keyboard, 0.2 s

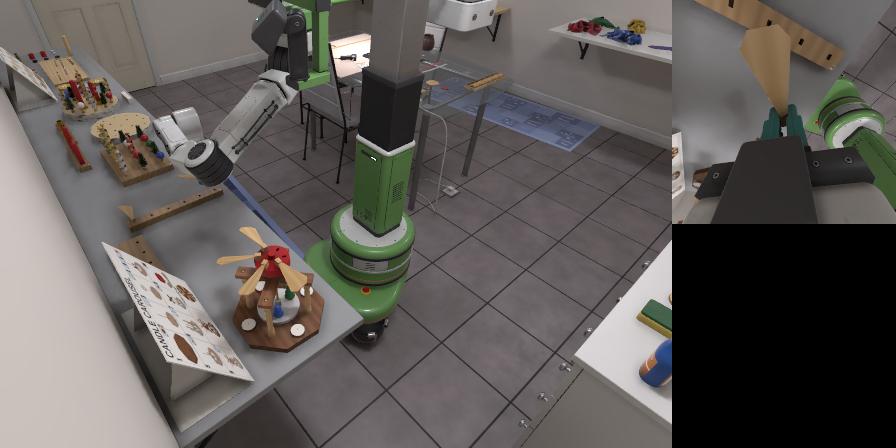R -458 812 1166, 3 100 0, 27 -1 96, 12. Base. Camera 1718, 0 66 75, 100 -1 0

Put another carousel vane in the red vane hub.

> d15 r18 s48 q18 x12
